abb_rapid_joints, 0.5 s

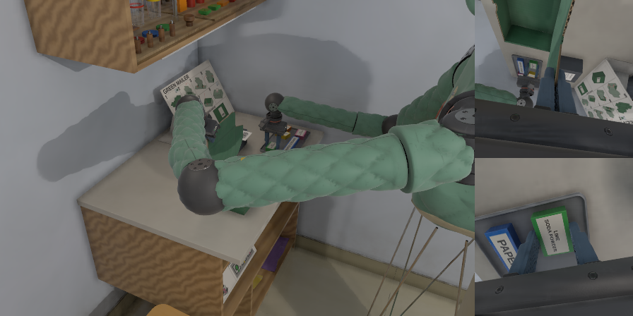R joints 25 33 -21 84 38 -98 102, 798 -430 27, 0 1 -100, 100 4 0, 41. L joints 79 33 -90 89 103 -54 -41, 855 -3 266, 1 -58 -82, 100 2 0, 2. Torso joints 852. Base. Camera 151 1107 1048, 40 -74 -55, -88 -48 1
T_ROB_R: MoveAbsJ [25.4,33.1,-20.7,83.9,38.4,-97.6,101.8], vmax, fine, tool0;
T_ROB_R: g_MoveTo 41.1;
T_ROB_L: MoveAbsJ [78.8,33.3,-90.5,88.8,102.8,-54.3,-41.1], vmax, fine, tool0;
T_ROB_L: g_MoveTo 2.2;
Set_torso [851.5];
Set_base [0.0,0.0,0.0];

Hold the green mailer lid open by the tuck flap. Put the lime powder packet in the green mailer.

T_ROB_R: MoveAbsJ [26.8,34.0,-19.4,88.5,39.7,-103.3,103.5], vmax, fine, tool0;
T_ROB_R: g_MoveTo 33.2;
T_ROB_L: MoveAbsJ [78.8,33.3,-90.5,88.9,102.7,-54.2,-41.0], vmax, fine, tool0;
T_ROB_L: g_MoveTo 0.4;
